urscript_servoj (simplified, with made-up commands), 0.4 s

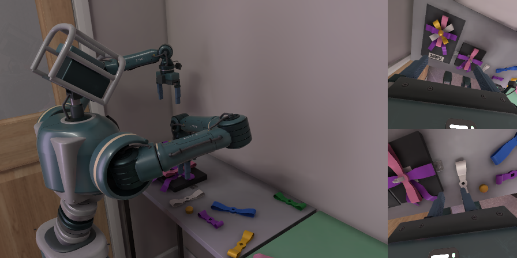R joints 104 31 -103 118 -82 79 -86, 368 -78 96, 1 1 -100, -16 -99 -1, 39. L joints 124 28 -104 69 -63 103 -139, 522 181 316, 0 0 -100, 0 -100 0, 110. Torso joints 405. Base. Camera -333 -920 689, 63 69 -35, 73 -68 -4
right: servoj([1.8166, 0.5380, -1.8050, 2.0536, -1.4373, 1.3728, -1.5008])
right: rq_move(165)
left: servoj([2.1621, 0.4833, -1.8230, 1.2038, -1.1024, 1.7900, -2.4342])
left: rq_move(0)
set_torso([0.405])
set_base([0.000, 0.000, 0.0000])

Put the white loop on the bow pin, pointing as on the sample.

right: servoj([1.7330, 0.6316, -1.8905, 2.1506, -1.5822, 1.3111, -1.4652])
